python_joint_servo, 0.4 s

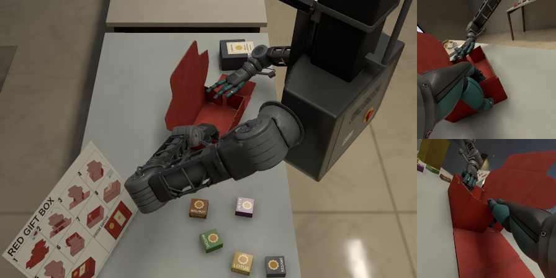R joints 22 39 -41 61 123 -62 -101, 492 -226 17, 4 47 -88, 25 85 47, 0, tips 47 105 76, 27 143 96, 5 78 124, -17 148 93. L joints 50 40 -95 100 74 -25 -15, 379 12 40, -12 -17 -98, -34 93 -12, 30, tips 16 -27 123, 21 -71 125, 4 -73 125, -12 -79 122. Torso joints 450. Base. Camera -321 872 1416, 41 -49 -77, -76 -65 1
right.servo_j([0.385, 0.677, -0.708, 1.071, 2.148, -1.084, -1.763])
right.gripper.move(0.000)
right.move_thumb(0.047, 0.105, 0.076)
right.move_index(0.027, 0.143, 0.096)
right.move_middle(0.005, 0.078, 0.124)
right.move_ring(-0.017, 0.148, 0.093)
left.servo_j([0.869, 0.705, -1.654, 1.747, 1.286, -0.431, -0.254])
left.gripper.move(0.030)
left.move_thumb(0.016, -0.027, 0.123)
left.move_index(0.021, -0.071, 0.125)
left.move_middle(0.004, -0.073, 0.125)
left.move_ring(-0.012, -0.079, 0.122)
torso.move(0.450)
base.move(0.000, 0.000, 0.000)

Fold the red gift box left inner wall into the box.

right.servo_j([0.365, 0.674, -0.712, 1.071, 2.137, -1.067, -1.785])
right.move_thumb(0.052, 0.101, 0.079)
right.move_index(0.027, 0.144, 0.097)
right.move_middle(0.005, 0.079, 0.124)
right.move_ring(-0.017, 0.144, 0.098)
left.servo_j([0.874, 0.699, -1.667, 1.723, 1.353, -0.456, -0.298])
left.gripper.move(0.008)
left.move_thumb(0.016, -0.039, 0.121)
left.move_index(0.021, -0.059, 0.123)
left.move_middle(0.004, -0.067, 0.123)
left.move_ring(-0.012, -0.075, 0.122)
torso.move(0.449)
